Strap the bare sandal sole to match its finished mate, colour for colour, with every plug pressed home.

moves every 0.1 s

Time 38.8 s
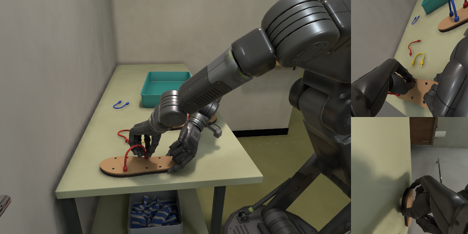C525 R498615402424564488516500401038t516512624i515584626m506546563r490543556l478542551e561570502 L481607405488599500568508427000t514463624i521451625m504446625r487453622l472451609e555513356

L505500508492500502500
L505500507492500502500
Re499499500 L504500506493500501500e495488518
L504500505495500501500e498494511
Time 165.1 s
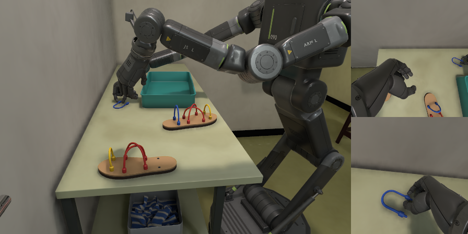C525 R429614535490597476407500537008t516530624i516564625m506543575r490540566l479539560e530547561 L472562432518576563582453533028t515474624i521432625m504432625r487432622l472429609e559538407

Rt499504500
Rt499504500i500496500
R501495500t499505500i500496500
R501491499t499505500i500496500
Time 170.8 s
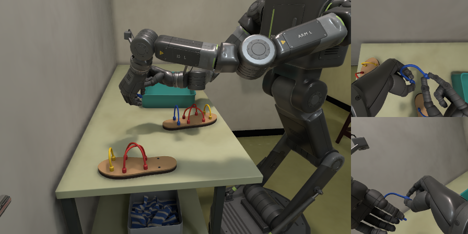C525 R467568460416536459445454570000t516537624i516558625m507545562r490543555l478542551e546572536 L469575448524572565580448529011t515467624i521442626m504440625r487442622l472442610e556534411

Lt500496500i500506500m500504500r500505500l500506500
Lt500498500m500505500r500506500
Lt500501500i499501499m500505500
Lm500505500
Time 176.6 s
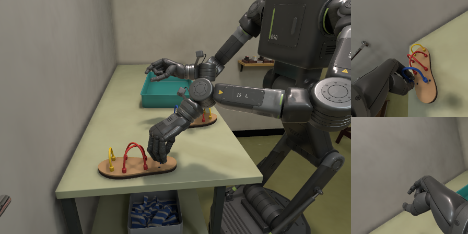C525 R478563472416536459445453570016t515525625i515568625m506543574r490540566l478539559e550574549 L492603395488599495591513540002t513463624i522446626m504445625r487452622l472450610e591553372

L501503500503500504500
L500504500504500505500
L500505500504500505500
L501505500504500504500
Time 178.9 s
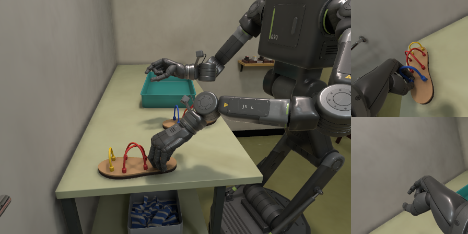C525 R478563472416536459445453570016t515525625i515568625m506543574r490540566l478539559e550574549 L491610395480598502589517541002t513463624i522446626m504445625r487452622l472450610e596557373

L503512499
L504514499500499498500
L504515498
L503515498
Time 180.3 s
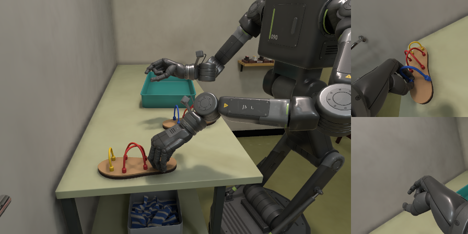C525 R478563472416536459445453570016t515525625i515568625m506543574r490540566l478539559e550574549 L491610395480598502589517541002t513462624i522445627m503445625r487452622l472450610e595556373

hold
L501499500
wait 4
L501500500t503484494i498512495m501505498r500499500l500499500
L501502500t503495498i499502498m501498499r500493500l499493500
Lt502507500i500491500m500493500r499480502l500483500
Lt502512501i500488500m500488501r500485500l500482500
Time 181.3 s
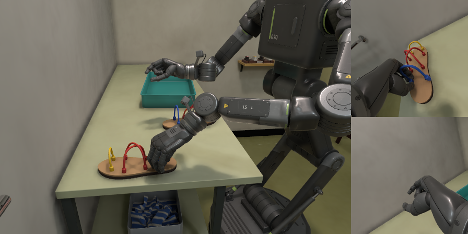C525 R478563472416536459445453570016t515525625i515568625m506543574r490540566l478539559e550574549 L491610395480598502589517541009t514464623i522440626m504441625r487439623l471439610e596556373

L500499500t501513501i500488499m500488501r501492499l501488500
L501496501t501513502i499493499m500493500r501495499l501494499
L501489502t500512501i499498499m500498499
L502479502t500510501l500499500
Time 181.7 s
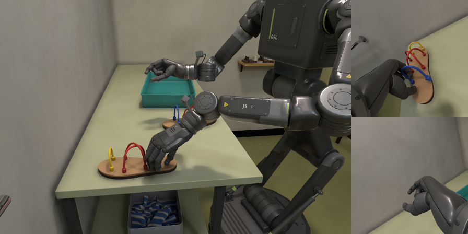C525 R478563472416536459445453570016t515525625i515568625m506543574r490540566l478539559e550574549 L491608395480598502589517541031t515478624i521432625m504432625r488432622l472430609e596556372

L500466501t500502500i500501500m500501500
L501459501t500496500
L500458501
L501461501e496484491
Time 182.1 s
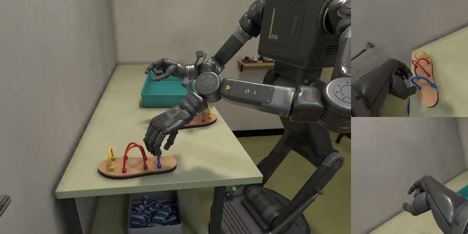C525 R478563472416536459445453570016t515525625i515568625m506543574r490540566l478539559e550574549 L491594395480598502589517541028t516475624i521432625m504432625r488431622l472430609e595552369

L501471501
L501480501
L500490501
hold
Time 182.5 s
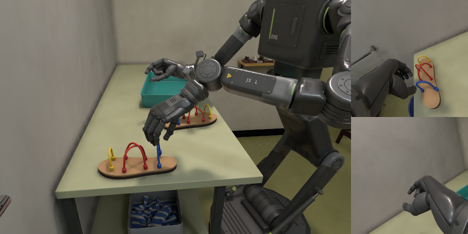C525 R478563472416536459445453570016t515525625i515568625m506543574r490540566l478539559e550574549 L491587395480598502589517541028t516475624i521432625m504432625r488431622l472430609e594548367

hold
hold
L501499502500502500500
L501500505501505500500
L501501509502509500500
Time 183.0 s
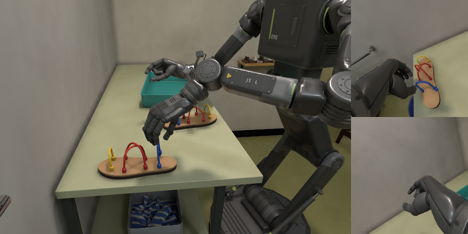C525 R478563472416536459445453570016t515525625i515568625m506543574r490540566l478539559e550574549 L491587395480598503590517539028t516475624i521432625m504432625r488431622l472430609e594548367

L501503514503513499500
L501506517504517499500
L500510518505519499500
L500517516505519500500
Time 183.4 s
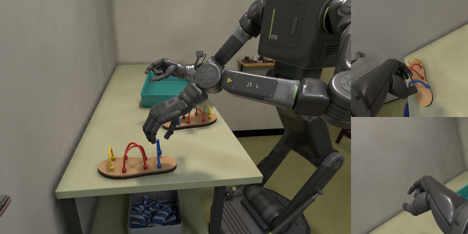C525 R478563472416536459445453570016t515525625i515568625m506543574r490540566l478539559e550574549 L491590401483598511597514521028t516475624i521432625m504432625r488431622l472430609e595547366

L500524514505517499500
L501528511504513499500
L501529509503509500500
L501525507501505500500
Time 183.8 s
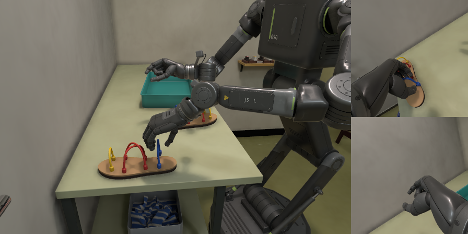C525 R478563472416536459445453570016t515525625i515568625m506543574r490540566l478539559e550574549 L491600406487597520599513503028t516475624i521432625m504432625r488431622l472430609e595549368

L501519505500503500500e498504504
L500511503500501500500
L501507502
hold
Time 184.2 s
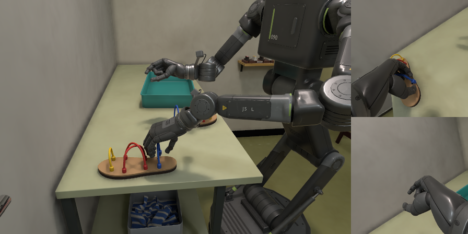C525 R478563472416536459445453570016t515525625i515568625m506543574r490540566l478539559e550574549 L491606407487597520599513501028t516475624i521432625m504432625r488431622l472430609e594551369

L501500501
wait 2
Lt499495500i500504500m500505500r500506500l500505500
L501500501
L501501502t500495500i500504500m500505500r500506500l500506500
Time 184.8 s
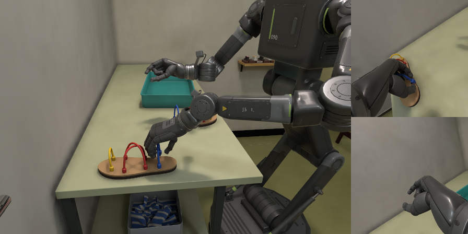C525 R478563472416536459445453570016t515525625i515568625m506543574r490540566l478539559e550574549 L491606407487597520599513501021t515471624i521435625m504436625r488436622l472433609e594551369

Lt500496500i500504500m500505500r500506500l501506500
L500500502t500496500i500504500m500505500r500506500l501506500
L500500501t500496500i500504500m500505500r500506499l500506500
L501500501t500495500i500505500m500505500r500506499l500506500
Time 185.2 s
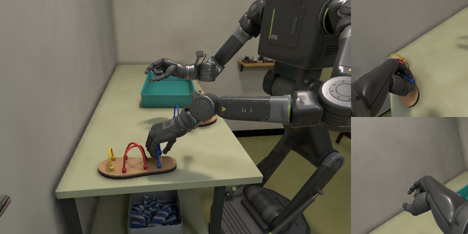C525 R478563472416536459445453570016t515525625i515568625m506543574r490540566l478539559e550574549 L491607408487597520599513501010t515466624i521440625m504442625r488443622l473441609e594551370

Lt500495500i500505500m500505500r500505500l500506500
Lt500499500i500501500m500505500r500504500
Lt500496499i500502499m500501500
Lt501488496i500506498m500501499
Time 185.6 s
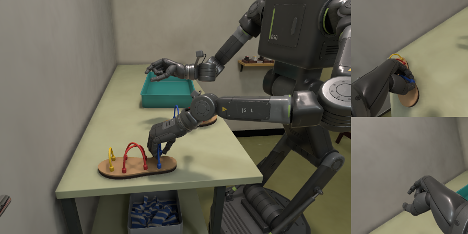C525 R478563472416536459445453570016t515525625i515568625m506543574r490540566l478539559e550574549 L491607408487597520599513501006t515465625i521442626m504446626r488449621l472447609e594551370

Lt502483494i499509497m500504497r500502500l500502500
Lm500504498
Li499510497
Lt502485495m501504498
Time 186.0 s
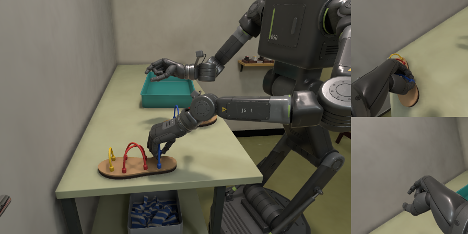C525 R478563472416536459445453570016t515525625i515568625m506543574r490540566l478539559e550574549 L491607408487597520599513501003t515462624i521442626m503446625r488450621l472448610e594551370

Lt502483494i500512496m501505498
Lt502481493
Li499513495m500506497
L501498501t502481492
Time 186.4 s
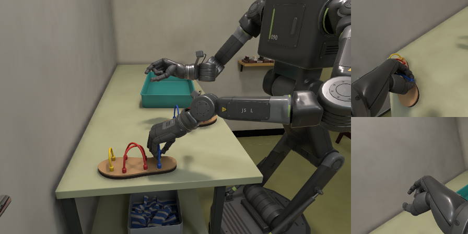C525 R478563472416536459445453570016t515525625i515568625m506543574r490540566l478539559e550574549 L491607408487597520599513501002t515461624i522442626m504446625r488451621l472448610e594551370

L501497501
hold
L500497500
L500497500
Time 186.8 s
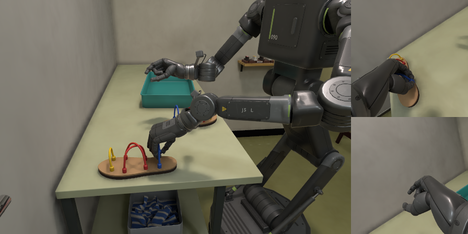C525 R478563472416536459445453570016t515525625i515568625m506543574r490540566l478539559e550574549 L491607408488597520599513501002t515461624i522442626m503446625r488451621l472448610e594551369

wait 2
L501498501
hold
L501498501
L501497500498500501500
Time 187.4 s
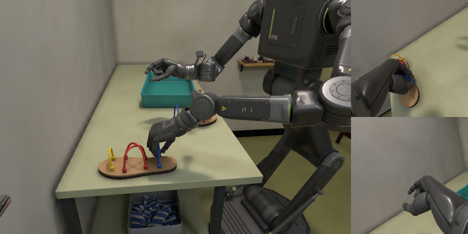C525 R478563472416536459445453570016t515525625i515568625m506543574r490540566l478539559e550574549 L491607408487597520599513501001t515461624i522442626m503446625r488451621l472448610e594551369

L501496500495500501500
L500496499489500502500
L500497499486500502500
L499498498486500503500
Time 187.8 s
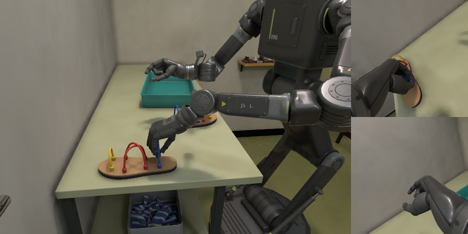C525 R478563472416536459445453570016t515525625i515568625m506543574r490540566l478539559e550574549 L491606407485599509599515499001t515461624i522442626m503446625r488451621l472448610e593551370

L500500499489500502500
L500502500
L501503501
L501503500
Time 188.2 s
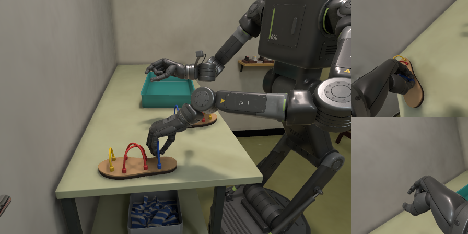C525 R478563472416536459445453570016t515525625i515568625m506543574r490540566l478539559e550574549 L491607406484599500599516498001t515461624i522442626m503446625r488451621l473448610e593552371

hold
L501500500
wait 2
L501500501
L501502500
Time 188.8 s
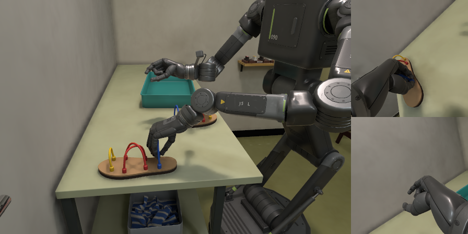C525 R478563472416536459445453570016t515525625i515568625m506543574r490540566l478539559e550574549 L491607406484599500599516498001t515461624i522442626m503446625r488451621l473449610e593553371

L502504500
L502507500500499499500
L503511499
L503514499
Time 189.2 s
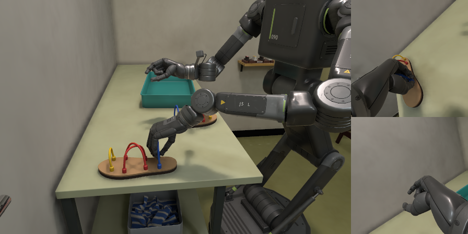C525 R478563472416536459445453570016t515525625i515568625m506543574r490540566l478539559e550574549 L491608406483599500599517498001t515460623i522442626m503446625r488451621l473449610e593553372

L504517498499500498500
L504520498
L504522498
L504522498
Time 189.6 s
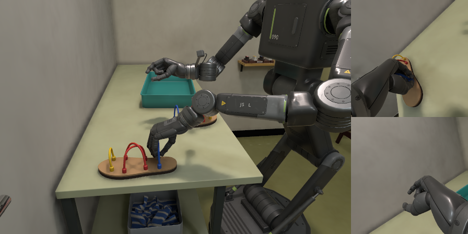C525 R479563473416536458445453570016t515525625i515568625m506543574r490540566l478539559e550574549 L491608406483598499598517498000t515459623i522441626m503447625r488451621l473449610e593554372

L503519499
L502515499
L501511499
L501508500501500498500
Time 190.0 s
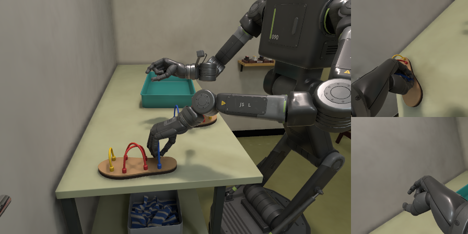C525 R479563472416536458445453570016t515525625i515568625m506543574r490540566l478539559e550574549 L491608406483599499599517498000t515459623i522441626m503446625r488451621l473448610e593554372

L501507500
L501507500500500499500
hold
L501508500
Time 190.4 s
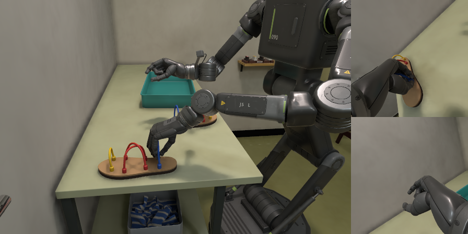C525 R478563472416536459445453570016t515525625i515568625m506543574r490540566l478539559e550574549 L491608406483599500599517498000t515459623i522441626m503446625r488451621l473449610e593554372

hold
L501507500
L501504500
L501501500
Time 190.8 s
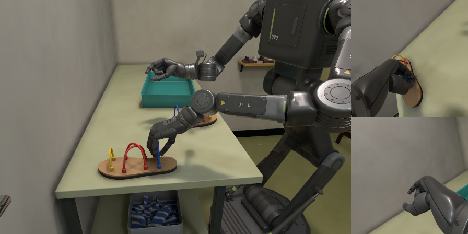C525 R478563472416536459445453570016t515525625i515568625m506543574r490540566l478539559e550574549 L491608406483599499599517498000t515459623i522441626m503446625r488451621l473449610e593553372

L501497500e499495497
L501493500
L501491500
L501492501
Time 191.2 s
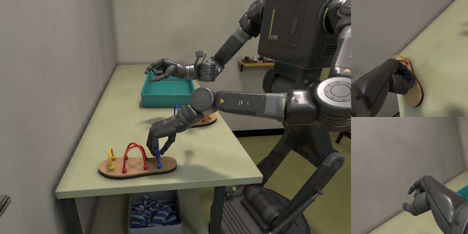C525 R478563472416536459445453570016t515525625i515568625m506543574r490540566l478539559e550574549 L491607406484599499599516498000t515459623i522441626m503446625r488451621l473449610e593552371

L501495501
hold
hold
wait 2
L501500500
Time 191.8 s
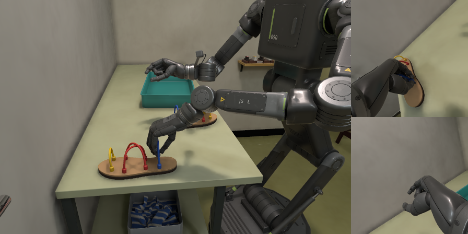C525 R478563472416536459445453570016t515525625i515568625m506543574r490540566l478539559e550574549 L491606406484599499599516498000t515459623i522441626m503446625r488451621l473449610e593552371

L501501499
L501503498
L501504499
L502504499
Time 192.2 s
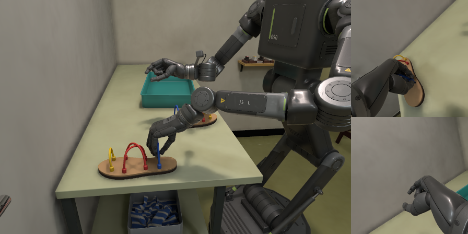C525 R478563472416536459445453570016t515525625i515568625m506543574r490540566l478539559e550574549 L491607406484599499599516498000t515459623i522441626m503446625r488451621l473449609e593552371

L502504500
hold
L501502500
hold
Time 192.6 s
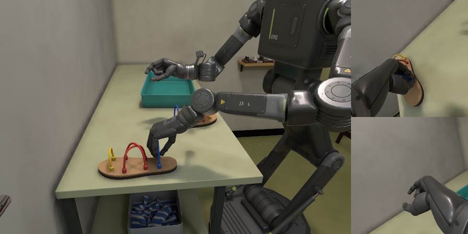C525 R478563472416536459445453570016t515525625i515568625m506543574r490540566l478539559e550574549 L491608406484599499599516498000t515459623i522441626m503446625r488451621l473449609e593552371

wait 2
L501499500
L501498499
hold
L501500499
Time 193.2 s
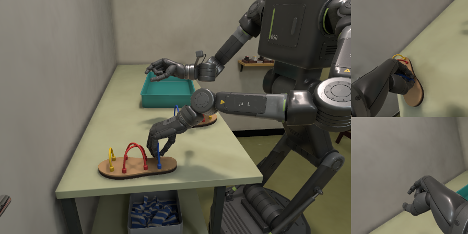C525 R478563472416536459445453570016t515525625i515568625m506543574r490540566l478539559e550574549 L491608405484599499599516498000t515459623i522441626m503446625r488451621l474449609e593552371

L501501500
L501502500
L501502500
hold
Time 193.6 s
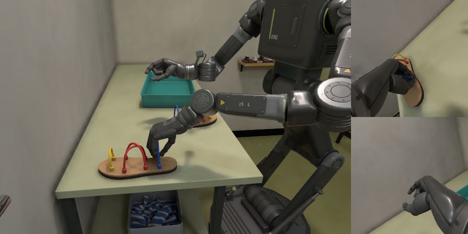C525 R478563472416536459445453570016t515525625i515568625m506543574r490540566l478539559e550574549 L491608405484599499599516498000t515459623i522441626m503446625r488451621l474449609e593552371

hold
hold
L502501500
L502502501
L502505501
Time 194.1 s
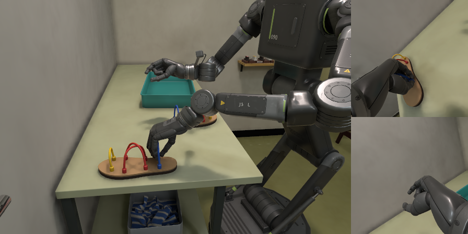C525 R478563472416536459445453570016t515525625i515568625m506543574r490540566l478539559e550574549 L491608405484599499599516498000t515459623i522441626m503446625r488451621l474449609e593553371

L502507501500500499500
L503509500
L503511499
L503513499500499499500
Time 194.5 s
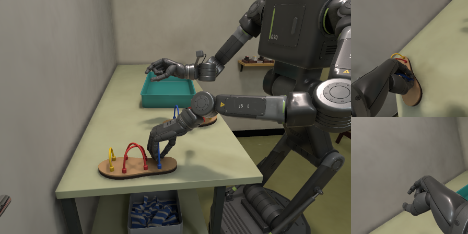C525 R478563472416536459445453570016t515525625i515568625m506543574r490540566l478539559e550574549 L491610406484599499599516498000t515459623i522441626m503446625r488451621l474449609e593553372

L504514499500499498500
L504515499
hold
L503512499
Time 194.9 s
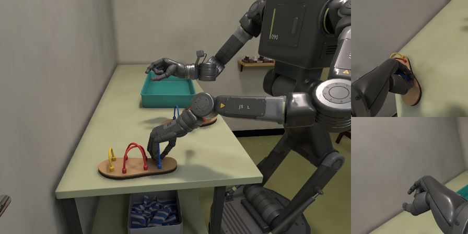C525 R479563473416536458445453570016t515525625i515568625m506543574r490540566l478539559e550574549 L491611406485599498599515498000t515458622i522441626m503446625r488451621l474448609e593554372

L502508499500500499500
L501504500
L501501500501500500500
L501500500
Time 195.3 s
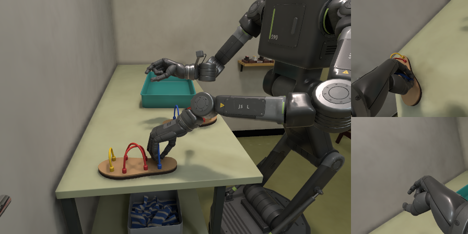C525 R478563472416536459445453570016t515525625i515568625m506543574r490540566l478539559e550574549 L491611406485599498599515498000t515459623i522441626m503446625r488451621l474449609e593554372

hold
hold
L501498500
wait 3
L501500501t502483494
L501501501t502489496i498510497m501502499r499497501l498497500
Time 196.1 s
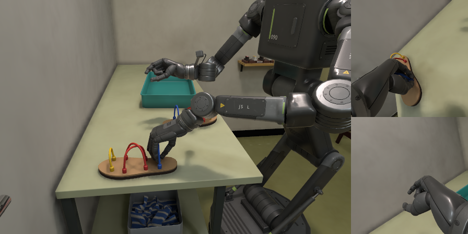C525 R478563472416536459445453570016t515525625i515568625m506543574r490540566l478539559e550574549 L491610405485599499599515498000t515459623i522441626m503446625r488451621l474449609e593554372

Lt501502500i499501499m500494500r500493500l498492500
Lt500513501i500492499m500489500r500481501l498485500
L501499501t500516501i500491499r500485500
L501497501t500517502i499493499m501490500r500490500l500492500
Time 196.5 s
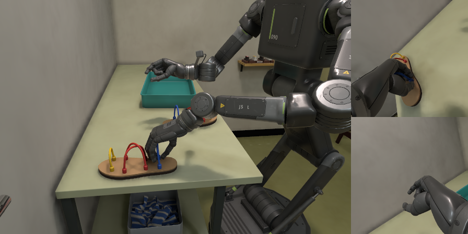C525 R478563472416536459445453570016t515525625i515568625m506543574r490540566l478539559e550574549 L491610406485599499599515498014t515465623i522434625m503437625r487435622l472435609e593554372

L501491500t500515502i499497500m501495500l500494500
L501484500t500512501i499500500l500496500
L501472500t500505500i500501500
L501462501t500497500
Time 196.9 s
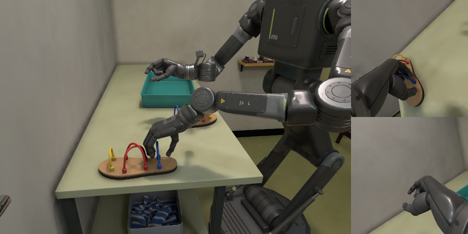C525 R478563472416536459445453570016t515525625i515568625m506543574r490540566l478539559e550574549 L491605405485599499599515498033t515480624i520432625m504432625r487432622l472430609e593552371

L502454501t500495500
L505451502
L513453503t500498500
L521456504e508482484
